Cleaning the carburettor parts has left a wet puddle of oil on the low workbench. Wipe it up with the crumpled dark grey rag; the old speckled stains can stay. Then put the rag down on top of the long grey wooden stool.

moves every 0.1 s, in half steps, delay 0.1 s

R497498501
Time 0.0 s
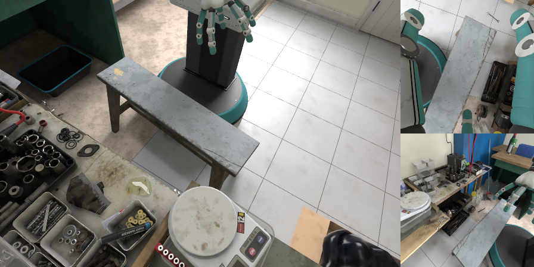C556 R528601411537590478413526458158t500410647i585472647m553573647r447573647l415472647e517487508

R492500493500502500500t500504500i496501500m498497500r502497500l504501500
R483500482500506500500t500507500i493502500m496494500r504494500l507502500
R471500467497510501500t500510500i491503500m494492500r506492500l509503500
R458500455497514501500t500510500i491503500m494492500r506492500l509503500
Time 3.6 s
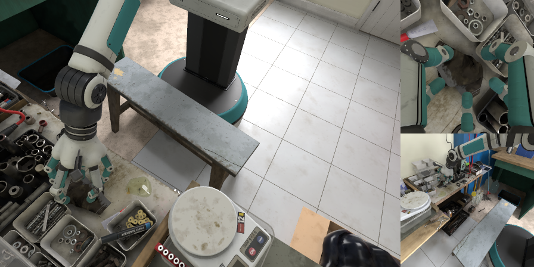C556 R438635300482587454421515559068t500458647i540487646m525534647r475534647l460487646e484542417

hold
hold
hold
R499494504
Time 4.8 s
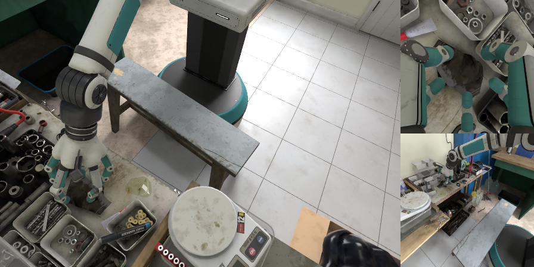C556 R438636301481587454421515560068t500458647i540487646m525534647r475534647l460487646e484542417

R497508503
R497508503
R497506503
R497508503
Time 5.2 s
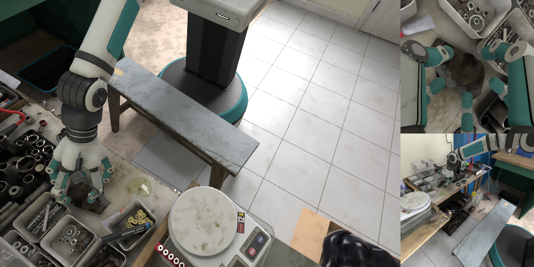C556 R437639301481587454421515560068t500458647i540487646m525534647r475534647l460487646e484543417

R497508501
R499508502
R499508502
R499510502
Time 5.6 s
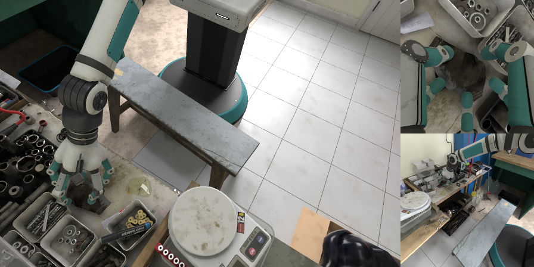C556 R437641301481587454421515560068t500458647i540487646m525534647r475534647l460487646e484545417

R499510502
R499508502
R499508504
R501508504
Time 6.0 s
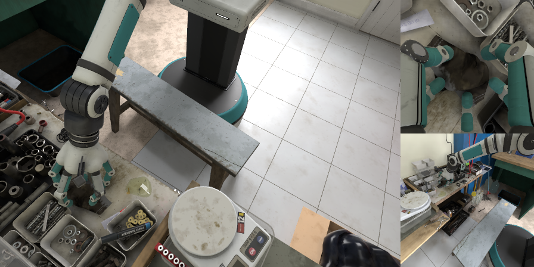C556 R437643301481587454421515560068t500458647i540487646m525534647r475534647l460487646e483546416

R501512503
R499516502
R499498502l497501502
Rr497502502
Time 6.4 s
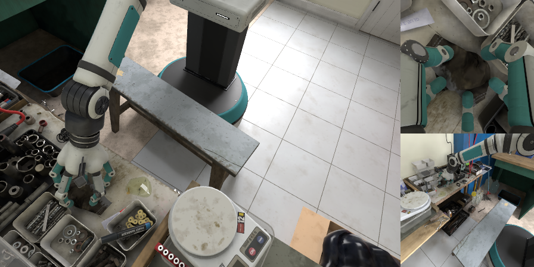C556 R437644301481587454421515560067t500458647i540487646m525534647r478533645l463486645e483547416

hold
Rl496501502
hold
hold
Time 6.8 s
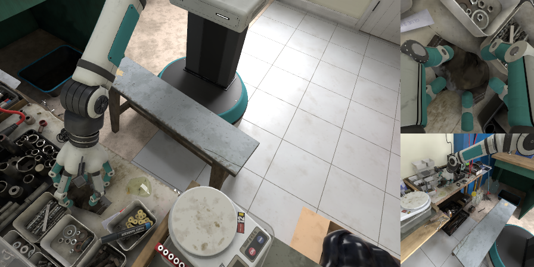C556 R437644301481587454421515560068t500458647i540487646m525534647r476534647l461487647e483547416

Rt500503500i499501501m498498500r501498500l501501501
R499504504t500506500i496502501m496495500r504495500l505502500
R499506504t500509500i492503501m495492500r505492500l509503500
Rt500511500i490503500m494491500r506491500l510504500
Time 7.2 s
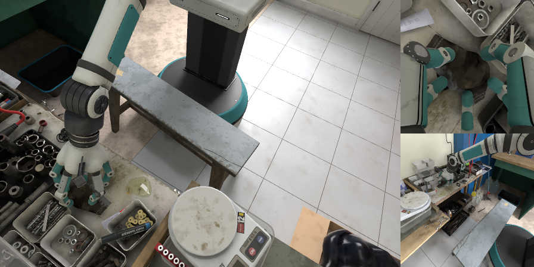C556 R437644301482587454421515560060t500462647i539488647m522531647r478531647l465488647e483547416

R501504503t500511500i489503500m493491500r507491500l510504500
Rt500511500i489503500m493490500r507491500l510504500
R499502502t500511500i488504500m493490500r507490500l511504500
Rt500511500i488504500m493490500r507490500l511504500
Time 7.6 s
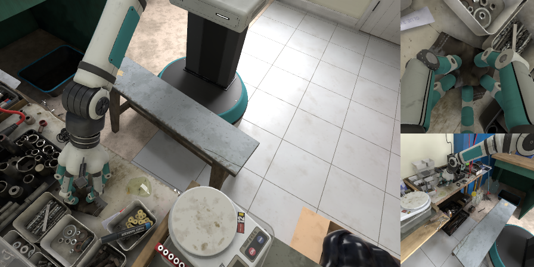C556 R437645301481587454421515560034t500475647i526491647m515521647r486520647l477492647e483547416

R499500502t500506499i488504499m496495499r503495499l506502499
R499500502t500506499i493502499m496495499r503495499l506502499
Rt500501500i497501499m498498499r501498499l502501499
R499500502t500510494i486505491m490487491r510487491l515505491
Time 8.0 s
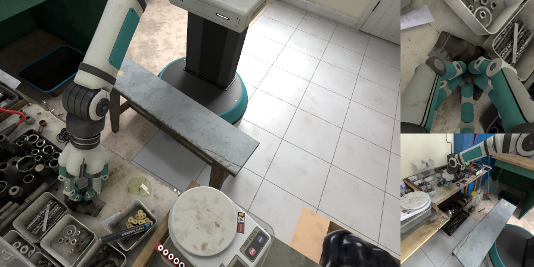C556 R437646301481587454421515560018t500484646i515495647m510514647r490514647l485495647e483548416

Rt500519488i474509481m483477481r517476481l527509481
R501502503t500521486i472509478m482476478r518475478l528510478
Rt500516490i477510481m484479480r516478480l525510480
R499500502t500513492i478509483m484480482r515479482l523510482
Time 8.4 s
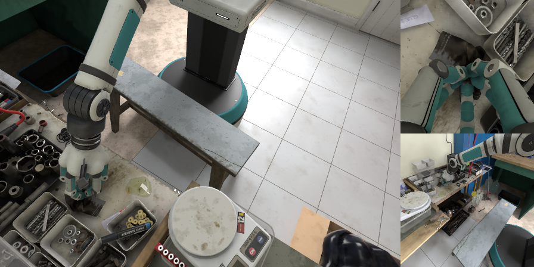C556 R437647301481587454421515560004t500492642i510495644m507508644r494509644l490495644e483548416

Rt500512492i479509484m485481483r514480483l522510483
Rt500511493i480509485m486482484r514481484l521509484
Ri481508486m486483485r513482485l520509485
Rt500510494m487484486l520509486
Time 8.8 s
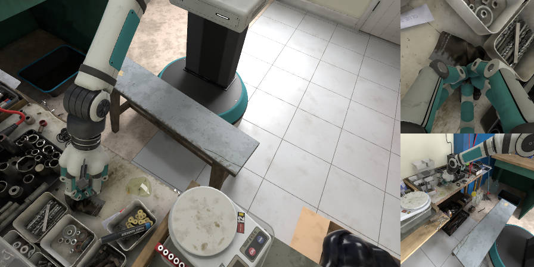C556 R437647301481587454421515560005t500492643i510495644m507508644r493509645l490495644e483548416

Rt500513491i478509483m485481482r515480482l523510482
Rt500519486i471512474m480474473r519473473l531513473
Rt500520484i469512472m479473471r520472471l532513471
hold
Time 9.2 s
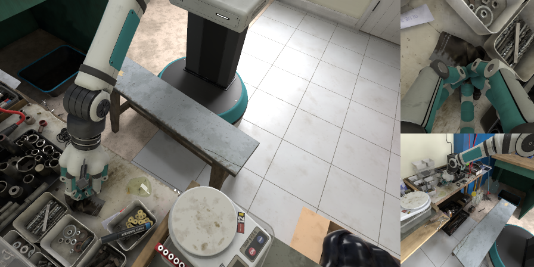C556 R437647301481587454421515560004t500492643i510495644m507508644r494509644l490495644e483548416

Rt500519485
R499490502
R501482503
R501468503
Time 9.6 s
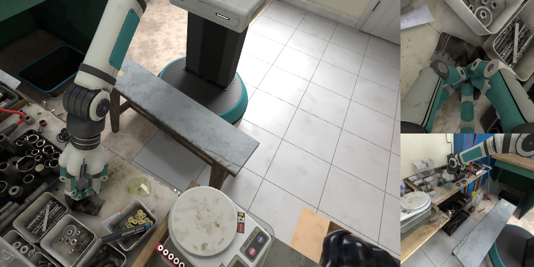C556 R437646301481587454421515560003t500493642i510495644m507508644r494509644l491495644e483548416

R505458504
R517446506500498500500
R533444509500496500500
R549454512500494500500
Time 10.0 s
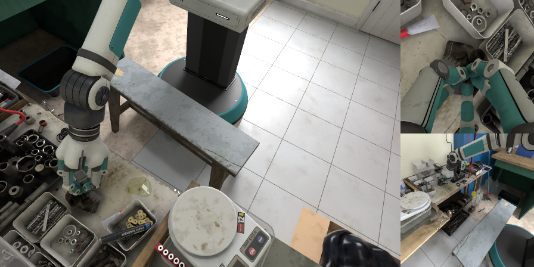C556 R440636301482587453421515559003t500493642i510495644m507508644r494509644l491495644e485542417

R561470513501492498500
R557482512501494498500
R543490510500494500500
R525494506
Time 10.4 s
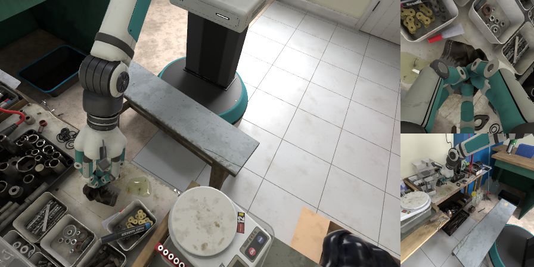C556 R452631304484587453418515556003t500493642i510495644m507508644r494509644l491495644e490532420

hold
hold
hold
R521498507501498498500
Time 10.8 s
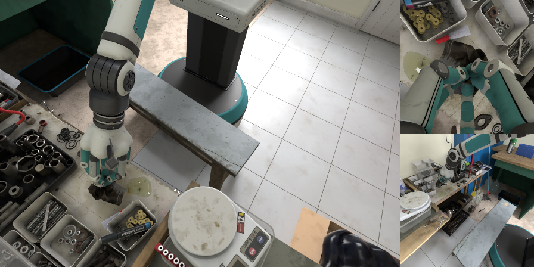C556 R454631304485587453417515554003t500493642i510495644m507508644r494509644l491495644e491530421

R544500512501494498500
R565504515500492500500
R572512517500490500500
R567532515500490500500
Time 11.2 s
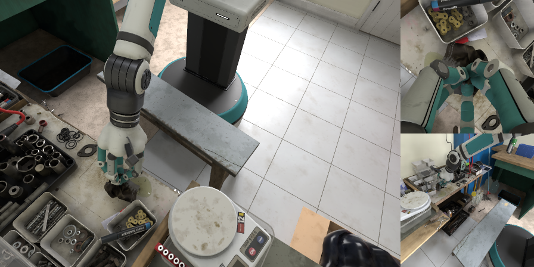C556 R465632306487587452415515551003t500493642i510495644m507508644r494509644l491495644e495527422

R551552512500492500500
R527556507
R509548505
R501534504
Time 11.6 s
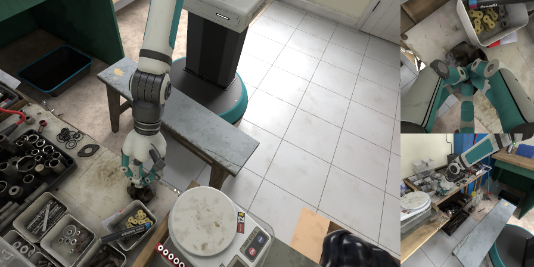C556 R474641308489587452413515547003t500493642i510495644m507508644r494509644l491495644e498528420

R501522504
R504510506
R507502511
R503498516
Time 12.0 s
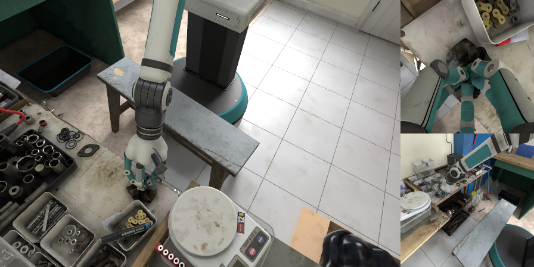C556 R474647308489587452413515547003t500493642i510495644m507508644r494509644l491495644e498531419

R496498518
R489500515
R486500512500502500500
R482498509500504500500
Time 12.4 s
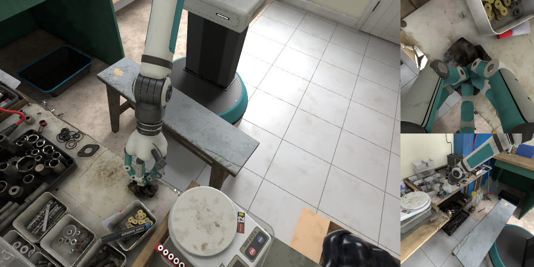C556 R473647311489587452413515547003t500493642i510495644m507508644r494509644l491495644e498529420

R479498506
R479498500500502500500
R481498494500504500500
R485498487500502500500
